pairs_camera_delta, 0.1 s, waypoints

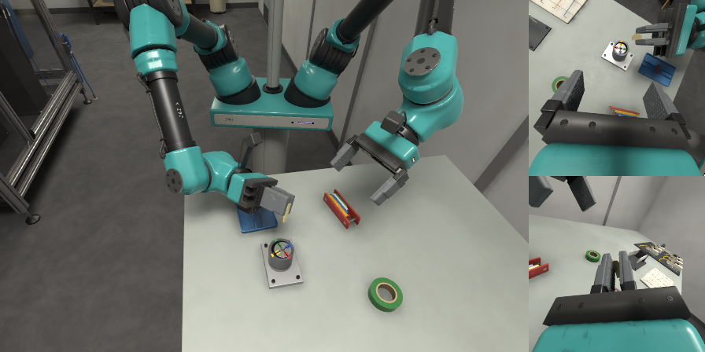R 37 52 549, 80 34 -50, -54 3 -84, 11. L 175 6 539, -66 73 15, -53 -60 60, 94. Camera 1431, 2 -70 -71

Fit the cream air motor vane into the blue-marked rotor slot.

R: position x=+8 y=-2 z=+6 rotation rx=+8.4 ry=+9.5 rz=-1.0 grip=-2 | L: position x=+0 y=+0 z=+0 rotation rx=-0.4 ry=-0.3 rz=+0.5
